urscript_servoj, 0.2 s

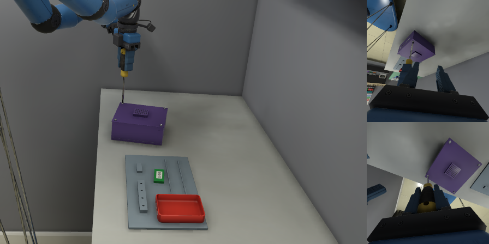R joints -45 56 34 0 -88 -144, 533 240 217, 2 2 -100, 16 -99 -2, 32. L joints 27 32 76 39 -113 -101, 586 331 251, 13 -59 -80, 99 8 11, 44. Torso joints 842. Base. Camera -184 -1237 735, 51 76 -40, 85 -51 11
servoj([-0.7873, 0.9707, 0.5849, 0.0028, -1.5296, -2.5099]) # right
rq_move(169) # right
servoj([0.4779, 0.5574, 1.3197, 0.6884, -1.9685, -1.7591]) # left
rq_move(135) # left
set_torso([0.842])
set_base([0.000, 0.000, 0.0000])

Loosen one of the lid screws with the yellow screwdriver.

servoj([-0.7893, 0.9686, 0.5892, 0.0001, -1.5276, -2.8794]) # right
rq_move(255) # right
servoj([0.4778, 0.5592, 1.3163, 0.6881, -1.9677, -1.7598]) # left
set_base([0.000, 0.000, 0.0001])
